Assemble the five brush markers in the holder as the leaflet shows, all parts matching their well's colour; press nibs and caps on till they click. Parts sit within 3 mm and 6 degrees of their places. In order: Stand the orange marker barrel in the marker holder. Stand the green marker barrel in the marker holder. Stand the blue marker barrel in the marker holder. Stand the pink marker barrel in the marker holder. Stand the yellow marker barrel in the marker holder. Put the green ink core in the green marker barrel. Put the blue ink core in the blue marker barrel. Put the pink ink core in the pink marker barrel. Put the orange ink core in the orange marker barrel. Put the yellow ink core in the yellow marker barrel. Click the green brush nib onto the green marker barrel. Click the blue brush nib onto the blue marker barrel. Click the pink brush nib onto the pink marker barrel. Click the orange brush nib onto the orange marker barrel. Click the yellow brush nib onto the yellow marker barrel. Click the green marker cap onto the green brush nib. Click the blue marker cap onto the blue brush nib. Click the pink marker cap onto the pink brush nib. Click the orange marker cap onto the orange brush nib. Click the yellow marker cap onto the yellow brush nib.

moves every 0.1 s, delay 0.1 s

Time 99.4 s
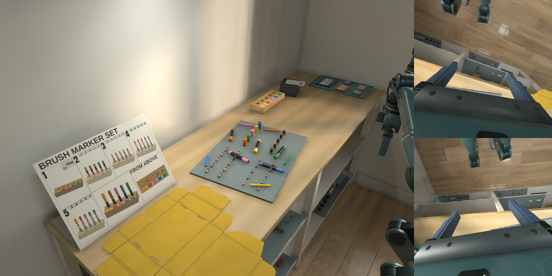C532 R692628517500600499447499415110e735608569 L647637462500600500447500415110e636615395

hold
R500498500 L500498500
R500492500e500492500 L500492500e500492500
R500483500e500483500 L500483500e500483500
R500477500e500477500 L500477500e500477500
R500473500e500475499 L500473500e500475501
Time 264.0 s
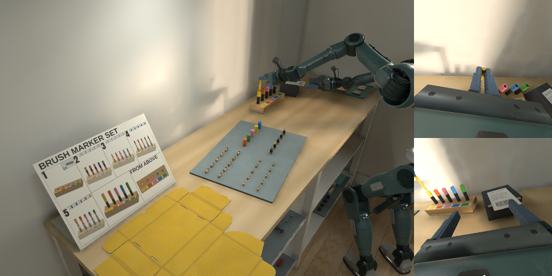C532 R651667681413518546546500589110e763629631 L573645646442536573578499562009e671591605

hold
L500502501499500501500
L500504502498500501500
L500505502
L500505500
L500506499
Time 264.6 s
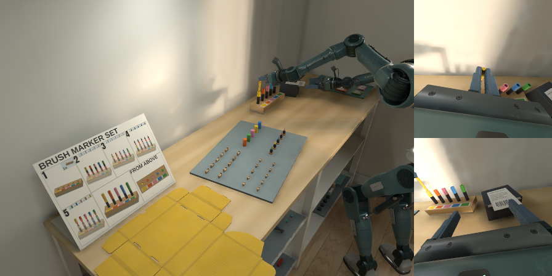C532 R651667681413518546546500589110e763629631 L573647646442537573578501562009e671592606

L500506500
hold
L500501500
hold
hold
L500509500
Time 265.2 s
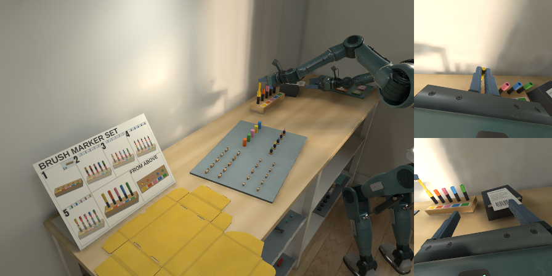C532 R651667681413518546546500589110e763629631 L573649646442537573578501562009e671594606

L499517500499499499500
L499522500e495510501
L500520500500500500500
L501520500
L500519500
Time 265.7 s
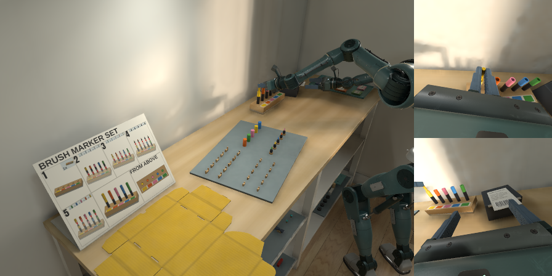C532 R651667681413518546546500589110e763629631 L573658646442537572578501563009e669598607

L500514500
L500506500500500500514
L500501500
L500500500
hold
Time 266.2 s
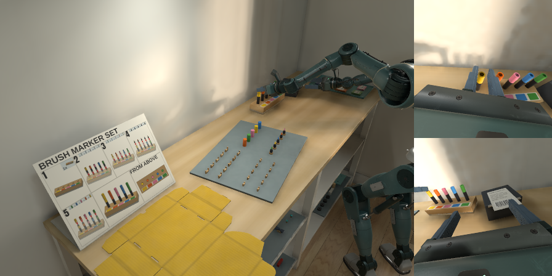C532 R651667681413518546546500589110e763629631 L573662646442537572578501563023e669602607

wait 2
L502495497
L503490493500500500505
L505485483499499499500
L505484473497498497500
L503487461495497496497
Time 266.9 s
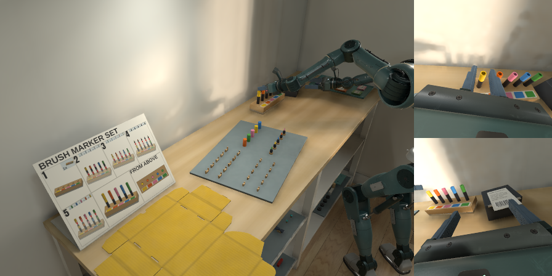C532 R651667681413518546546500589110e764629631 L574658641441539571577500563028e670599607

L500493452494496495500
L498499446493495494500
L498503445493494493500
L498506445493494493500
L497507445493495493500e480489489
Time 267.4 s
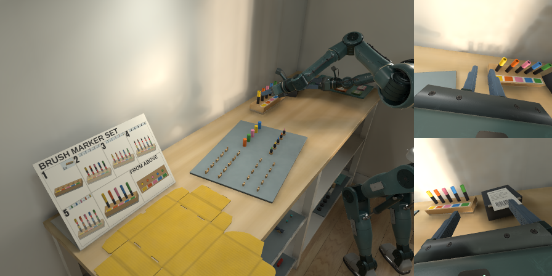C532 R651667681413517546546500589110e764629631 L574656615440553561571501570025e668589604

L497509445494495493500
L497509445494494493500
L497510445493494492500
L497511446494495492500
L497512445494495493500
